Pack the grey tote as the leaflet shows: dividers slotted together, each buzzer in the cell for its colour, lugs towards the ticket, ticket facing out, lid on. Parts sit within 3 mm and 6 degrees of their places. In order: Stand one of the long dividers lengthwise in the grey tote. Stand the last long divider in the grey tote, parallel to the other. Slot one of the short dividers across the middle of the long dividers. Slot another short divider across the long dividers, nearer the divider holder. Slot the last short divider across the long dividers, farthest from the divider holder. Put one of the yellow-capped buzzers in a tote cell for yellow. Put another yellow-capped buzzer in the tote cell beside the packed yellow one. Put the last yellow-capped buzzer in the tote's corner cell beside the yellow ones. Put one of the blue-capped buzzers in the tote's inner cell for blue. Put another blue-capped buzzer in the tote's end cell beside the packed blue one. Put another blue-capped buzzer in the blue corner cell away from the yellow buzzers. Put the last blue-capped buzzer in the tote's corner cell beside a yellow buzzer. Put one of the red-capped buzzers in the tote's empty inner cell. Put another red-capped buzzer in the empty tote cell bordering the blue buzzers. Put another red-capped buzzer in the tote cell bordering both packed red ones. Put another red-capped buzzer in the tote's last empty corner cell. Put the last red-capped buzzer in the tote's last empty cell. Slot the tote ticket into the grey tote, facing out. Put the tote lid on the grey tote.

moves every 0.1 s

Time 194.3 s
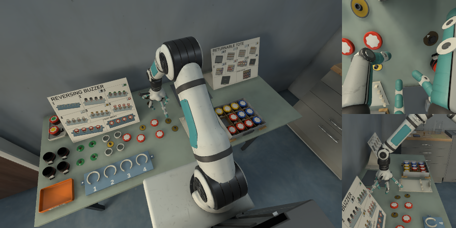C555 R480697412500600500568500573062t500461647i613463629m523531647r477531647l389464631e508564342

R502500553501512500500
R502500553501512500500
R502500551501511500500
R503501548501510500500
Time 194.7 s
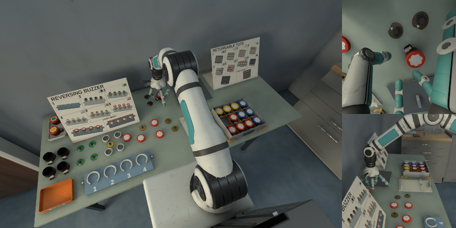C555 R480698436501600499580500560062t500461647i613463629m523531647r477531647l389464631e508580352

R502506536501508501500
R501512522501505501500
R501509509
R501503502
